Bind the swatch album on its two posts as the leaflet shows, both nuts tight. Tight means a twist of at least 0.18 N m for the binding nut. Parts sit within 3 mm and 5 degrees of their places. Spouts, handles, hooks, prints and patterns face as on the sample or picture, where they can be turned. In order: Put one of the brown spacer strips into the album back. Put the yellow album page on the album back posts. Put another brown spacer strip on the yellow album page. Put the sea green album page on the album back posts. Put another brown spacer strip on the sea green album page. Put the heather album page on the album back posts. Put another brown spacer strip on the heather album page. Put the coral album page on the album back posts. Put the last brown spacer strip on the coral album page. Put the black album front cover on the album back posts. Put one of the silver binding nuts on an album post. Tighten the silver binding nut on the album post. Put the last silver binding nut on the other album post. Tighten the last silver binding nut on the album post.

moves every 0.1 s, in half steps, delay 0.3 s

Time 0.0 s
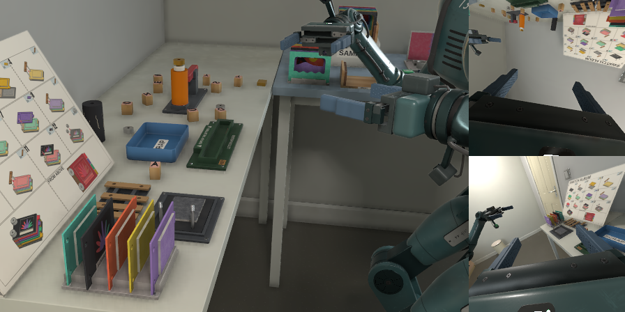C525 R543569541445506416417510555110e626618597 L544562435432507573427494432110e642602398

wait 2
R500500494502498501500
R501502488506494500500e489488518
R502504480513492499500e484476533
R503506476517490499500e480468542
R506512473520488497500e476460547
R507522475524486496500e474450555
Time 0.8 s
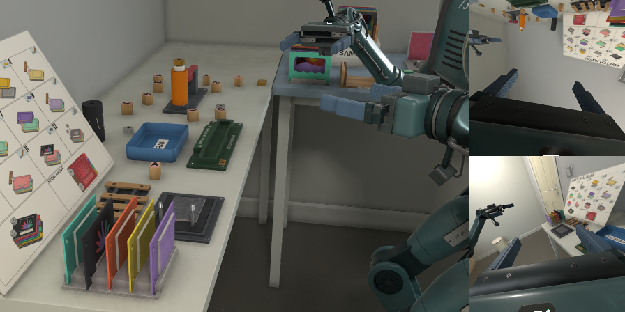C525 R543570540448509415416508553110e625617598 L544562435432507573427494432110e642602398

R505530481528488496500e476438562
R504538493531490492500e479428565
R504548509534494489500e486420565
R501556527535498487500e495412563
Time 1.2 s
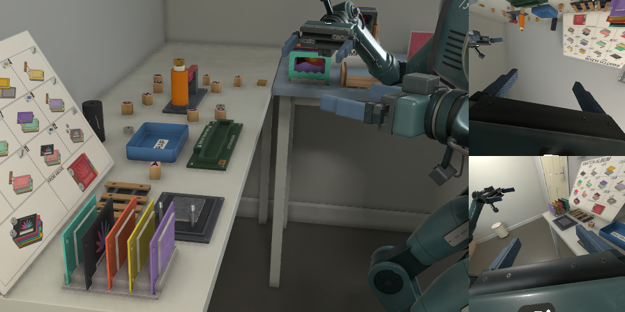C525 R544573534456524414411502546110e620609609 L544562435432507573427494432110e642602398

R500558546535504485500e507408562
R498558566533510485500e519404557
R497556584532516484500e529408550
R499550599530520483500e540412543
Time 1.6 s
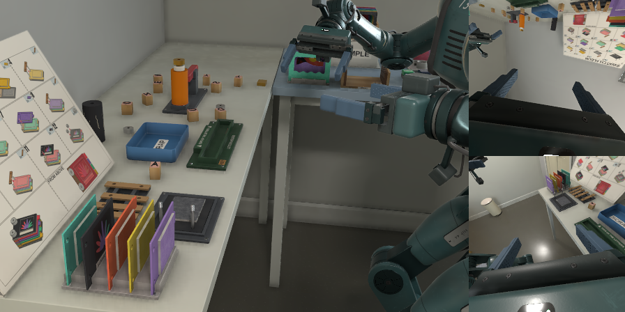C525 R544584537462549421410498543110e617592622 L544562435432507573427494432110e642602398

R502542609525524484500e550420535
R508536612521528485500e555430526
R512530612516528486500e557442518
R514522606512528489500e557452512
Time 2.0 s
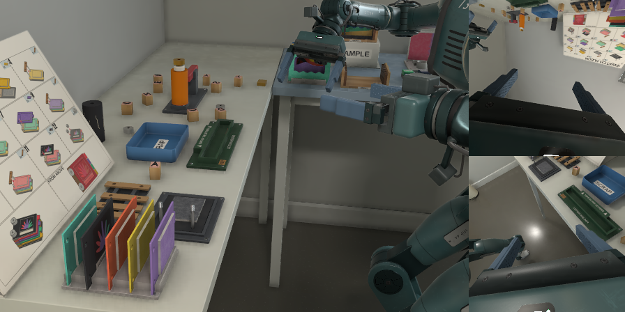C525 R544595555460569440416498554110e623572633 L544562435432507573427494432110e642602398

R517518594509528490500e552464507
R518514582507526491500e548470505
R518512568504520495500e543478502
R515508550501516496500e535488500
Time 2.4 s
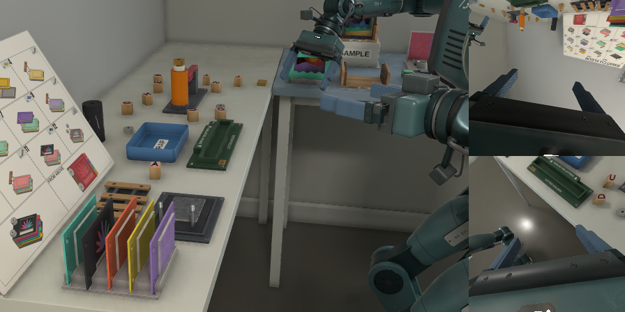C525 R546601579456579457429499570110e635559638 L544562436432507573427494432110e642602398

R511506534501512496500e523494500
R507504519e512496501
hold
hold
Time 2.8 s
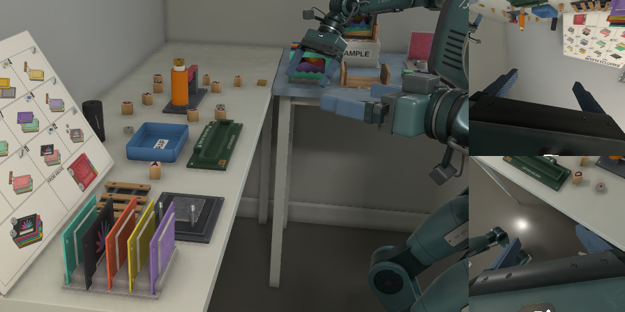C525 R550603592454581465440500580110e645554638 L544562436432507573427494432110e642602398

R500500500
hold
R500500500500502500500 B500500501
B503501507
B509503518
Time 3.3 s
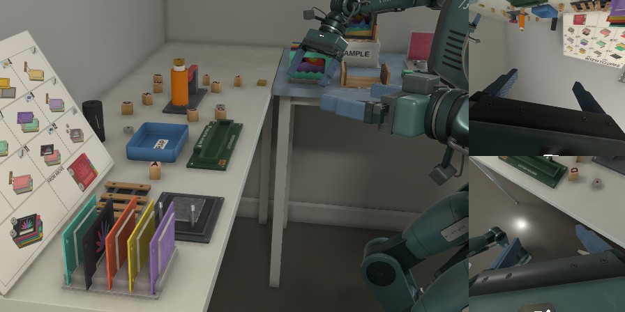C525 R550604594454582466441500581110e646553638 L544562435432507573427494432110e642602398

B515505530
B521508541
B526510551
B530511560
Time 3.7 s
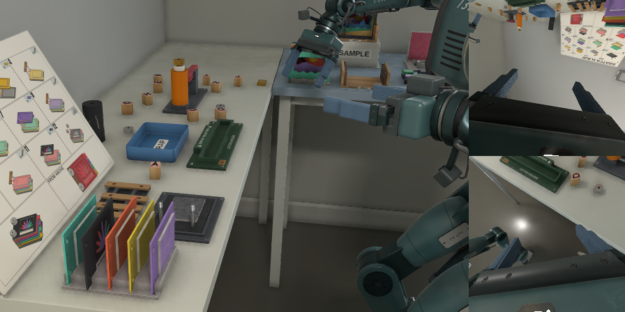C525 R545604590455582465439500579110e642553638 L544562432429507570429494429110e643602398

B533513567
B535514573
B537515577
B538515578
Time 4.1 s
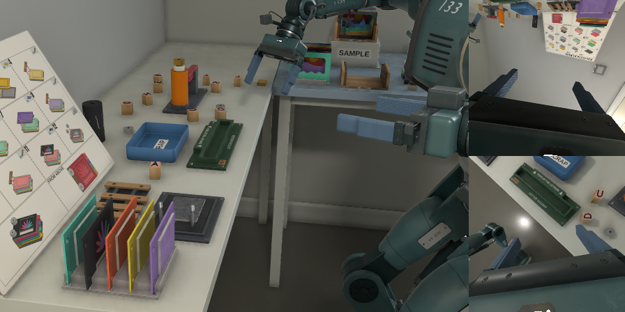C525 R519604572461582458427500568110e610553635 L544562416419507558442494419110e647602398

B538515577
B537515575
B535514571
B531513565
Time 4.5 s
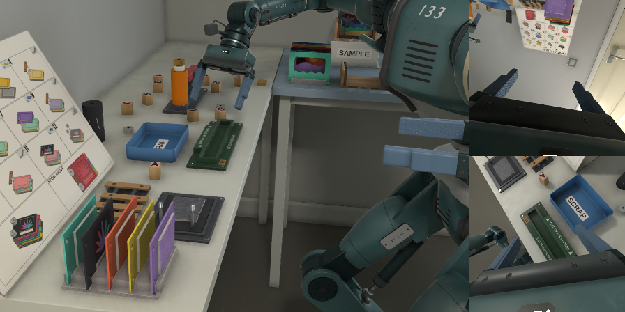C525 R489604540472582450413500549110e564553622 L549562393408507538462494408110e653602400

B528511557
B523509548
B519507538
B513505527
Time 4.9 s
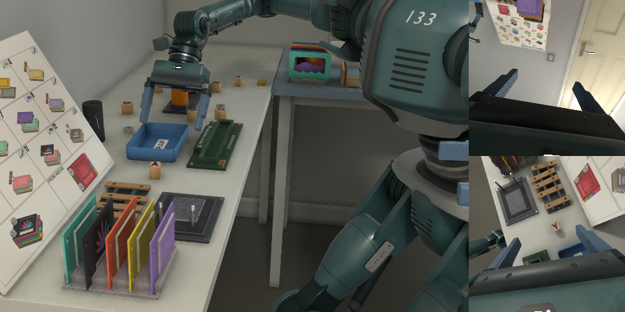C525 R469604505483582445405500530110e524553601 L558562374402507518482494402110e658602402

B507502515
hold
hold
hold
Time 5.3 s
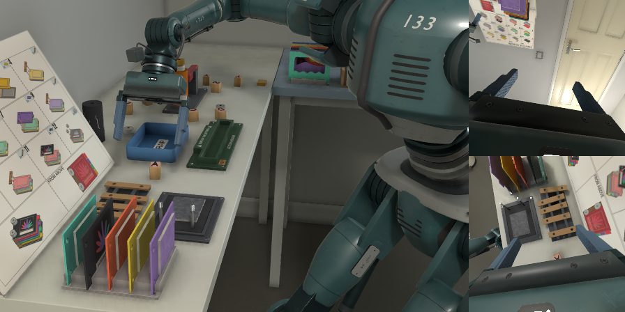C525 R462604486489582444402500520110e504553585 L564562365401507508492494401110e661602404

hold
hold
hold
L496500501499500502500
L491500502499502504500
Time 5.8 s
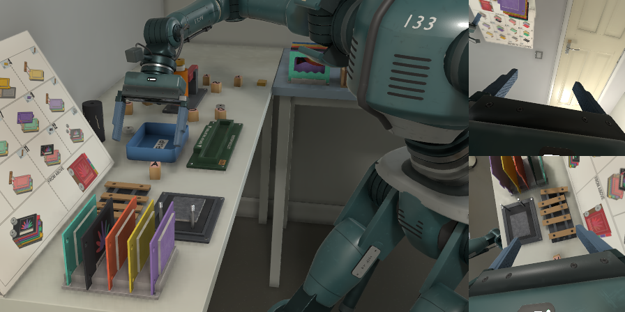C525 R462604486489582444402500520110e503553584 L564562365400507507492494400110e662602404

L487500501498502506500
L481498501496502507500
L477498502495504509500
L472498504495504511500e489506488
L467498505497504512500
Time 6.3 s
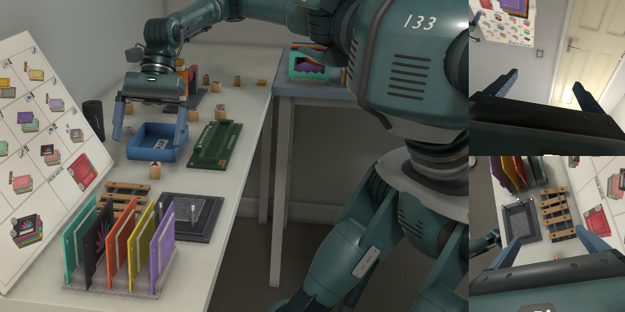C525 R462604486489582444402500520110e503553584 L563562366400504508492493401110e660603404

L462498508494504513500
L460498509494504515500e477514485
L456496510493504517500e478512483
L452496514493504517500e474514480
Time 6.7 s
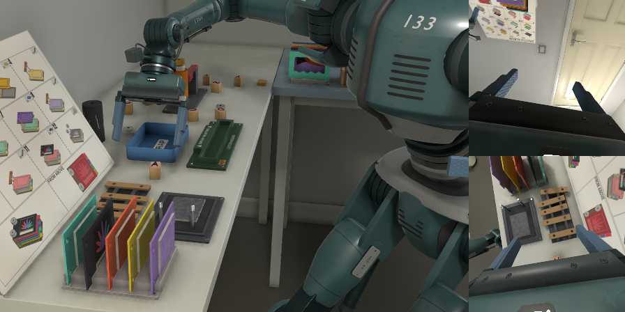C525 R462604486488582444402500520110e503553584 L557561366401497511489489401110e658605401

L449496519491504516500e471514479
L446496522491504516500e469514479
L443496525491504516500e467512478
L442496529491504518500e465512478
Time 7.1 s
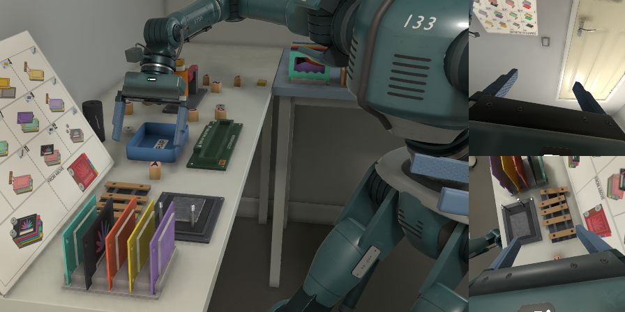C525 R462604486488582444402500520110e503553584 L547561369402485515488483402110e652608398

L440498535489502518500e463512475
L439498541489500516500e463510475
L439500547488500513500e462508474
L442500552488500513500e462506474
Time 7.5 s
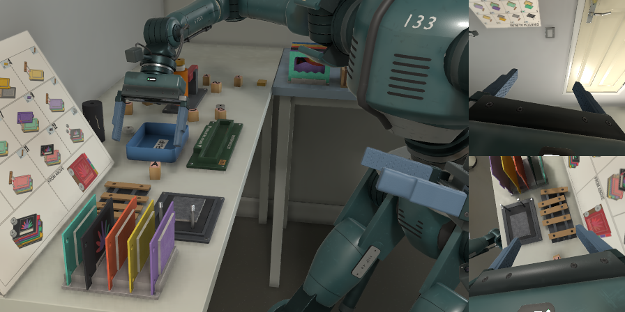C525 R462604486488582444402500520110e503553584 L535559374405473519488475404110e645611393

L444504557486500513500e460504474
L445506561484500512500e460502472
L448510564485498510500e460500472
L452512567483498508500e460498472
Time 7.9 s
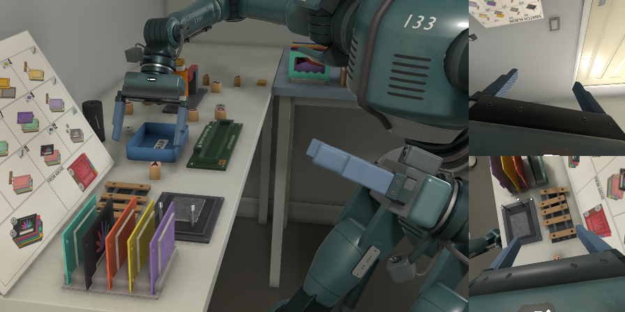C525 R462604486488582444402500520110e503553584 L522559384409464521492466407110e636613387

L457516571481498507500e460496472
L462520574479498507500
L468526574478496504500
L475528574476496504500e466484467
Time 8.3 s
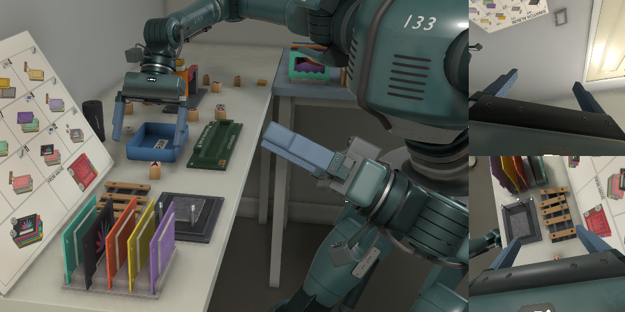C525 R462604486488582444402500520110e503553584 L511561398412460524496455411110e627614382

L480534571475496501500e468482468
L487538569475494501500e468484472
L492542566473494501500e468484474
L497544562471496500500e470482475
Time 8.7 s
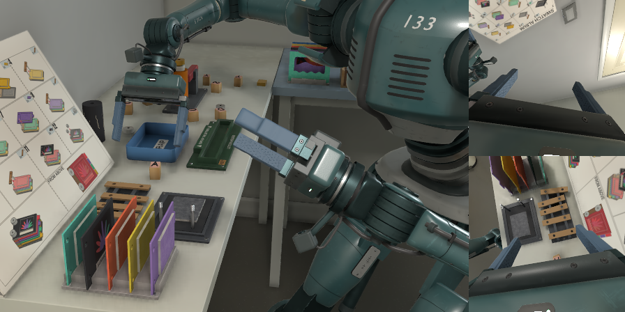C525 R462604486488582444402500520110e503553584 L504566414413460528501441419110e619613376

L501548556471496500500e472480475
L506550552471494500500e474480476
L510550544471494500500e475480478
L514552537471494500500e479480479
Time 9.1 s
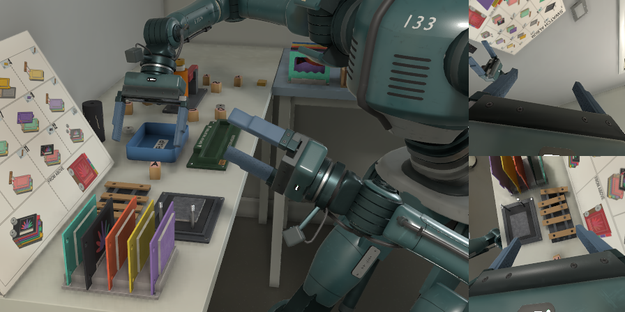C525 R462604486489582444402500520110e503553584 L501574428412466531505426433110e612609371

L516552532471494500500e481480480
L518550526471496500500e482480482
L519546520471496500500e484482483
L520544516473496499500e486482484
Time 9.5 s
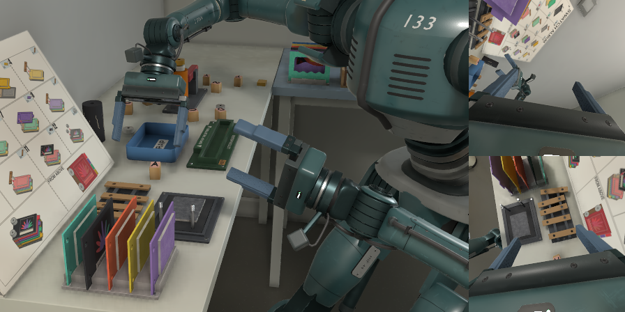C525 R462604486488582444402500520110e503553584 L503585438410472533508414450110e607605367

L521542512475496499500e485482485
L521540508477496500500e487484488
L518536503477496500500e491486489
L518532501479496500500e492486491
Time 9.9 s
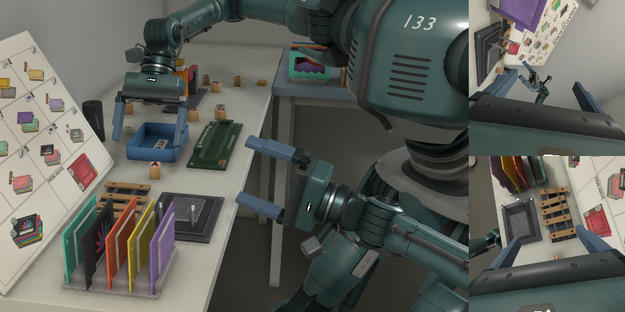C525 R462604486489582444402500520110e503553584 L507595443409480535509405470110e603602363

L516528501484496499500e492488491
L515524500485498500500e493490494
L511520499487498501500e495492495
L509514498489498501500e495492495
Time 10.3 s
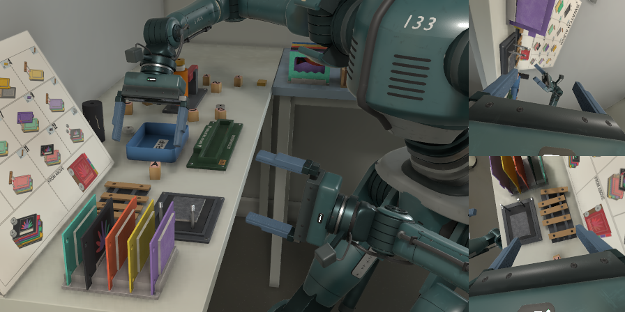C525 R462604486489582444402500520110e503553584 L512603444407486535510401487110e601598361

L507510498492498500500e497494497
L504506499e499496498
L502504499
hold
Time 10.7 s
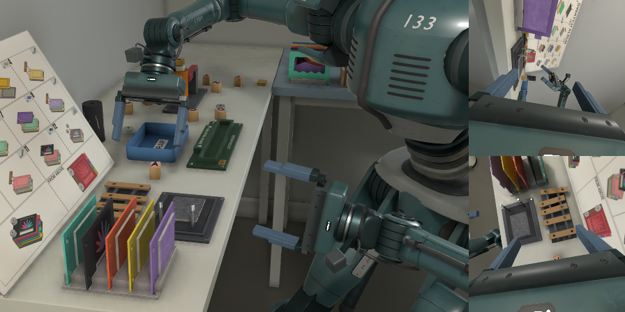C525 R462604486488582444402500520110e503553584 L514608444407489534511401496110e600596360

L500500500
hold
hold
hold
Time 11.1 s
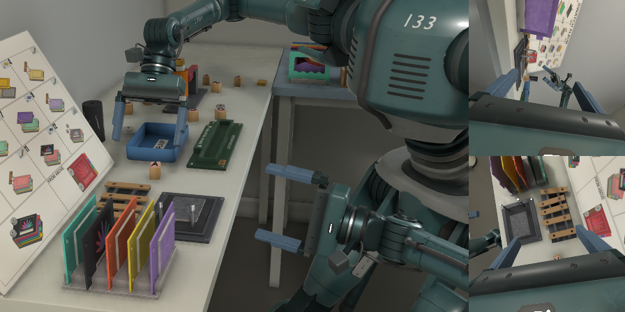C525 R462604486489582444402500520110e503553584 L515609443407490534510401498110e600596359

R489512501500498500490 L496502505499500504460
R476528504 L490506514500502508460
R461548506500496500500 L481512524501502517460
R455554506499494502500 L474516534504502524460
R465542505 L470520539505504526460
R483522501500498500500 L471520537503504526460
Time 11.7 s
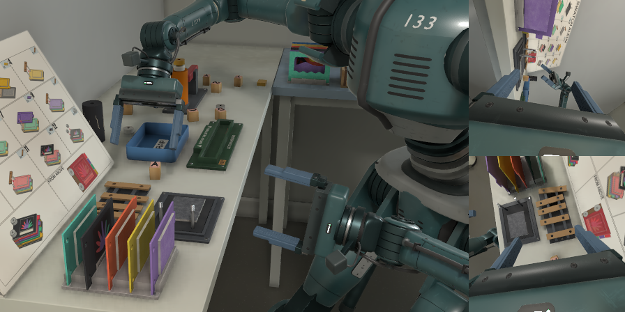C525 R460607487489582444402500519101e502554583 L514609445407487534513401498098e598597360

R492508500 L480514527503502520460
L487508517501502513462
L493504509
R502498501
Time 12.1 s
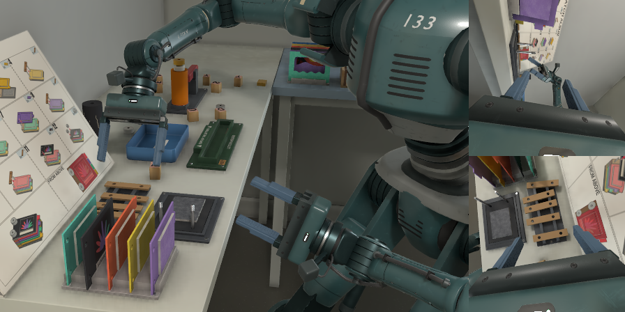C525 R453615487491582443401500516100e499556580 L508613452412469535532405495062e590606369

hold
hold
R499504498
R499512496
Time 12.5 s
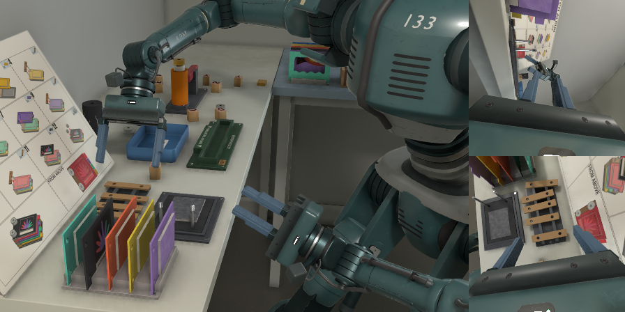C525 R452615487491582443401500516100e499556580 L506614455414463536537407494026e587607372

R498522491
R497528489
R498530491
R500528494
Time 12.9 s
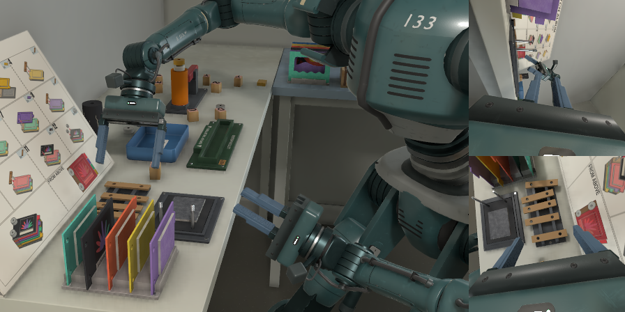C525 R452616487490582443401500516100e498557580 L506614455414464536537407495024e587607372

R501524498
R498520499
R499516502
R500510500
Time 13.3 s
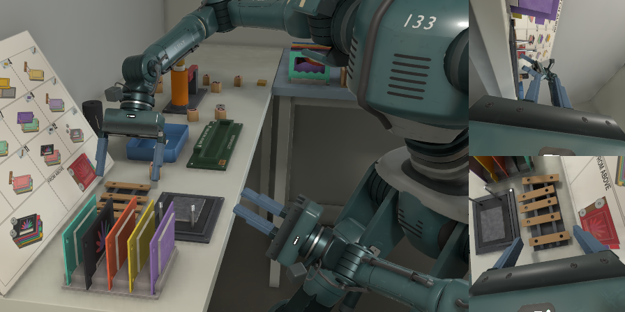C525 R452622485491582443401500516100e496558578 L506614455414464536537407495024e587607372

R500504500
hold
R500500500500500500486
hold
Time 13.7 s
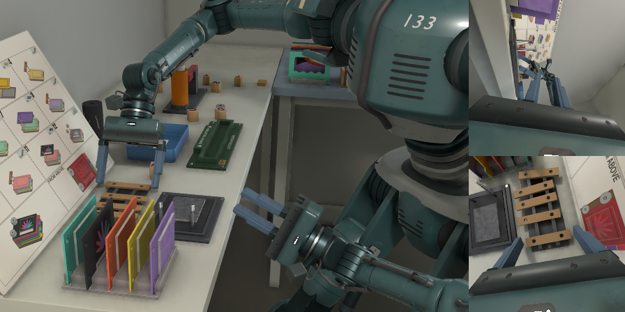C525 R452626485490582443401500516100e496559577 L506614455414464536537407495024e587607372

hold
hold
R500498500
R500484500
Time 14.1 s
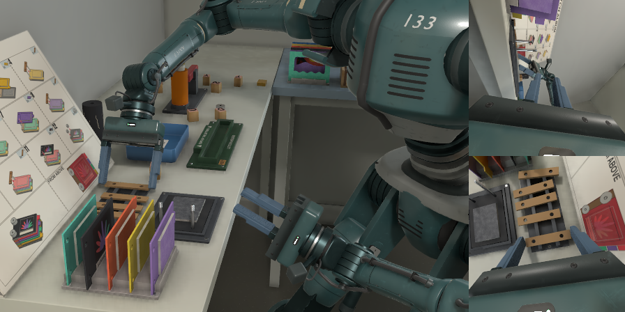C525 R452626485490582443401500516089e496560577 L506614455414464536537407495024e587607372

R501464498
R504440495
R509426490
R522438475
R537464458
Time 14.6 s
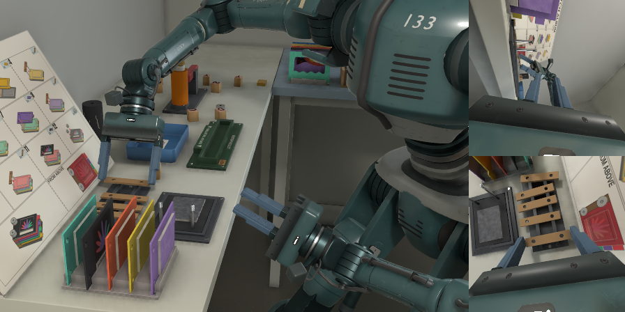C525 R452622485490582443401500516088e496559578 L506614455414464536537407495024e587607372

R553484438
R564494427e469502464
R571500420
R569500420
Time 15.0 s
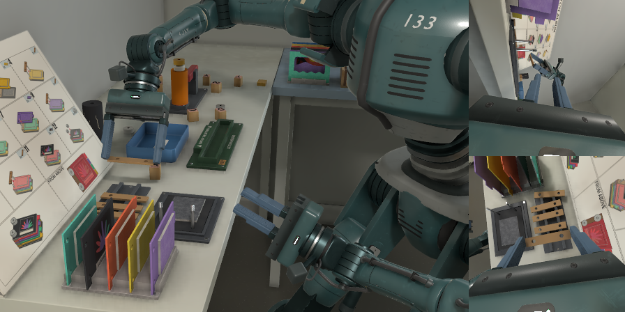C525 R456610480490582443401500516088e496557577 L506614455414464536537407495024e587607372

R562502428
R552502442
R536508460
R521512477
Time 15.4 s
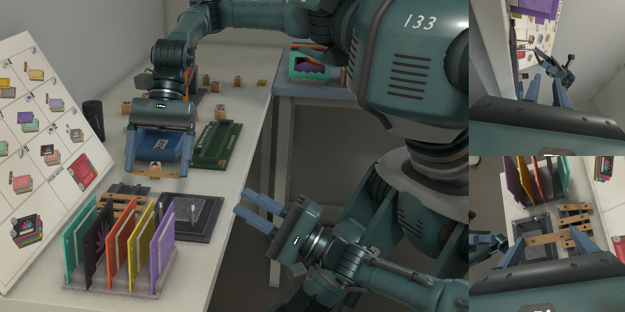C525 R471609463490582443401500516088e488558568 L506614455414464536537407495024e587607372

R509512490
R502510499
R499508502
hold
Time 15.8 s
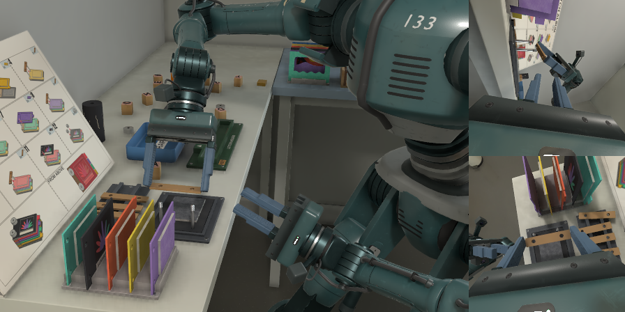C525 R479611454490582443401500516088e484561560 L506614455414464536537407495024e587607372

hold
R500500500
hold
hold
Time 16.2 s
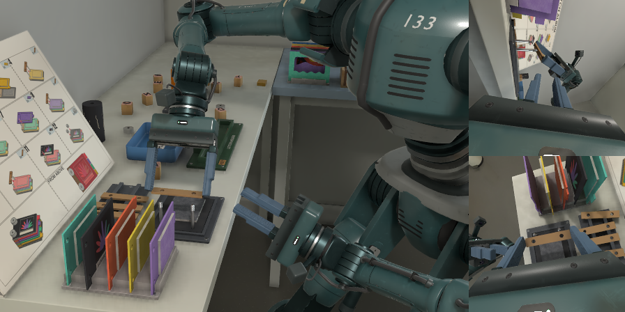C525 R479613454491582443401500516088e484562560 L506614455414464536537407495024e587607372

R499502496
R499504489
R500506485e491496481
R499508483501500502500e489496480
R498506485e492504483
R500506492
R501506498
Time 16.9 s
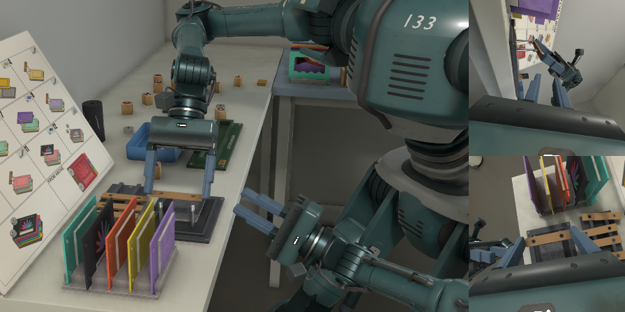C525 R479613452491582443401500516088e482562558 L506614455414464536537407495024e587607372

R500506500
R500512500
R500518500
R500524500
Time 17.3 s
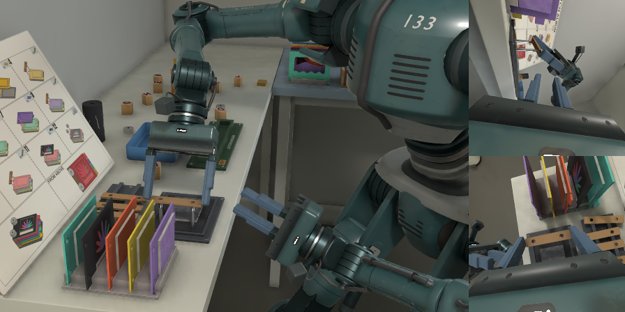C525 R479615450490582444401499516088e481562555 L506614455414464536537407495024e587607372

R500530500
R500532500
R500530500
R500522500
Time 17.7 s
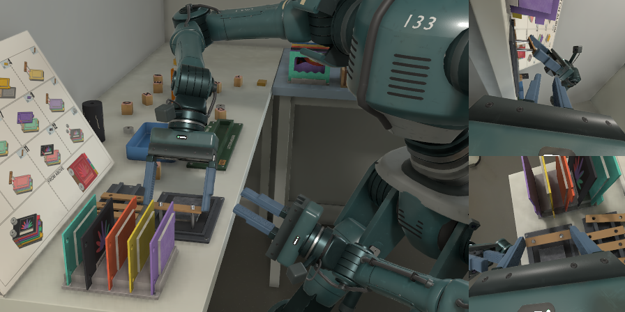C525 R479618450490582444401499517088e482564555 L506614455414464536537407495024e587607372

R499516502
hold
R500502500
hold
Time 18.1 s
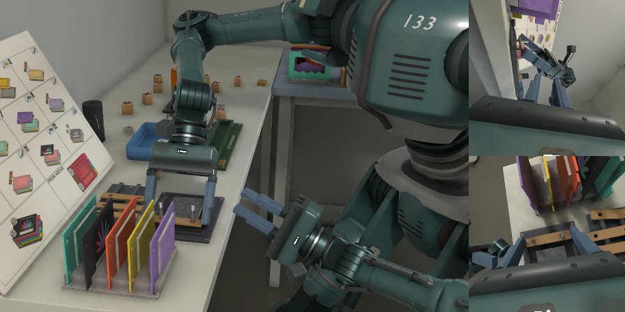C525 R479624449490582444401499516088e482567555 L506614455414464536537407495024e587607372

hold
R500500500500500500511
hold
hold
hold
